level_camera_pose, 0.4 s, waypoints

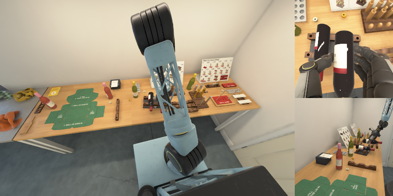R 134 788 614, 2 87 49, 100 0 -3, 50, tips 0 -37 175, 30 35 178, 0 36 178, -30 29 178. Base. Camera 922, 0 78 62, 100 0 0
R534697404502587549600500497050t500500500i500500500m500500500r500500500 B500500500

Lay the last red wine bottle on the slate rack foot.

R534705416502587549600499497035t500530490i500481495m500482496r500487496
